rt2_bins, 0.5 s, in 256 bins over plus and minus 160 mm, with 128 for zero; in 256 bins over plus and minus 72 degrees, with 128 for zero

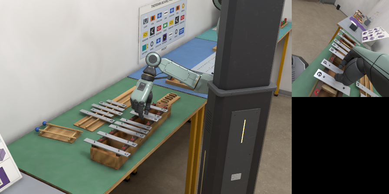R 178 319 96, 8 -7 -99, -65 75 -10, 9, tips 20 36 148, 21 74 150, 8 54 76, -14 51 68. Base. Camera -1387 787 994, 86 -26 -44, -28 -96 3

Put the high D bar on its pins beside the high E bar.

0 128 128 128 128 128 127 232 126 118 130 127 137 131 128 128 128 128 128 128 128 128 128
